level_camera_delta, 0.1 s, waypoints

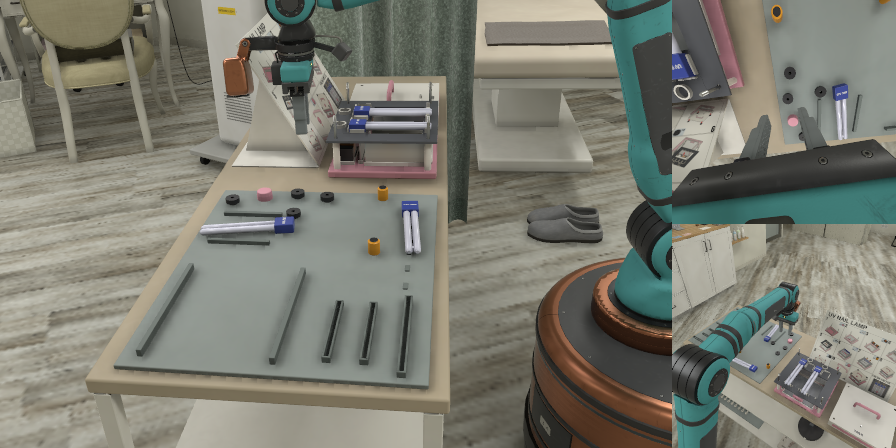R -83 451 1203, 1 100 0, -4 0 -100, 39. Camera 610, -2 48 87, 100 5 0

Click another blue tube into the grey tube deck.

R446541395499502501500
